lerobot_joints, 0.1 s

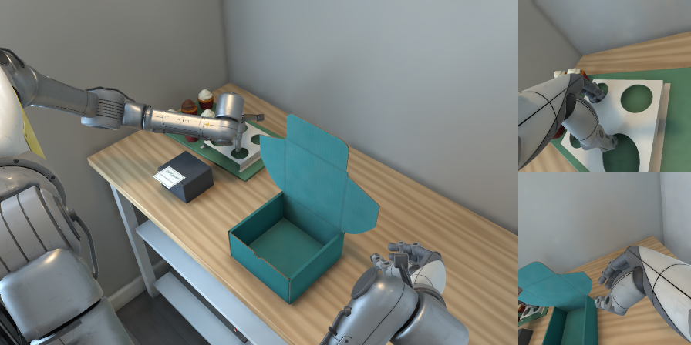R joints 6 46 16 112 84 -71 45, 574 -388 311, 4 85 -52, 98 -13 -14, 22, tips 15 32 134, 25 69 135, 6 70 135, -11 70 131. L joints 34 31 -47 73 10 -85 102, 692 347 35, 0 0 -100, -49 -87 0, 68, tips 12 -10 134, 25 -94 135, 7 -94 135, -10 -43 68. Torso joints 899. Base. Camera 137 -692 966, 38 63 -67, 84 -54 -3
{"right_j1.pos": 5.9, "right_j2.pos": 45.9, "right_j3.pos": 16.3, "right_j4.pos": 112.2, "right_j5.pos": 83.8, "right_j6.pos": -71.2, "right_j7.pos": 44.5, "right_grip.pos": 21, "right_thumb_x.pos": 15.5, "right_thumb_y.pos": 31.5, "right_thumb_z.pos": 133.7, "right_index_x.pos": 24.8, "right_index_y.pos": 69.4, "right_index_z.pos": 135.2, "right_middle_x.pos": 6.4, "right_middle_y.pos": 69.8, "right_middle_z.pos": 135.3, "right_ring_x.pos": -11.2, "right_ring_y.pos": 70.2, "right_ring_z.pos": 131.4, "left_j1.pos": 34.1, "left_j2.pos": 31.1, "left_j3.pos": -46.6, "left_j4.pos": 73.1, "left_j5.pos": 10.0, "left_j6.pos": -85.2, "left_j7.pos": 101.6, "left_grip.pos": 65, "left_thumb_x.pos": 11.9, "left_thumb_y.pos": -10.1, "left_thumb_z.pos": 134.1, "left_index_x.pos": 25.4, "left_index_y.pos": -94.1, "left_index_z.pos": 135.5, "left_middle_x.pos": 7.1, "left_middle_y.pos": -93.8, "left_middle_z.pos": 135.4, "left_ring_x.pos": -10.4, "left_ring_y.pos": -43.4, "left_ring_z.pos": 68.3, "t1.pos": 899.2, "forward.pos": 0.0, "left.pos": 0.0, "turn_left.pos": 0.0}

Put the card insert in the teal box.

{"right_j1.pos": 5.9, "right_j2.pos": 45.9, "right_j3.pos": 16.3, "right_j4.pos": 112.2, "right_j5.pos": 83.8, "right_j6.pos": -71.2, "right_j7.pos": 44.5, "right_grip.pos": 21, "right_thumb_x.pos": 15.5, "right_thumb_y.pos": 31.9, "right_thumb_z.pos": 133.8, "right_index_x.pos": 24.7, "right_index_y.pos": 68.9, "right_index_z.pos": 135.2, "right_middle_x.pos": 6.3, "right_middle_y.pos": 69.3, "right_middle_z.pos": 135.3, "right_ring_x.pos": -11.2, "right_ring_y.pos": 70.2, "right_ring_z.pos": 131.4, "left_j1.pos": 34.1, "left_j2.pos": 31.1, "left_j3.pos": -46.7, "left_j4.pos": 73.1, "left_j5.pos": 10.0, "left_j6.pos": -85.2, "left_j7.pos": 101.6, "left_grip.pos": 50, "left_thumb_x.pos": 12.3, "left_thumb_y.pos": -17.1, "left_thumb_z.pos": 134.1, "left_index_x.pos": 25.4, "left_index_y.pos": -89.2, "left_index_z.pos": 135.6, "left_middle_x.pos": 7.0, "left_middle_y.pos": -88.0, "left_middle_z.pos": 134.6, "left_ring_x.pos": -10.4, "left_ring_y.pos": -43.4, "left_ring_z.pos": 65.9, "t1.pos": 899.2, "forward.pos": -0.1, "left.pos": 0.1, "turn_left.pos": 0.0}
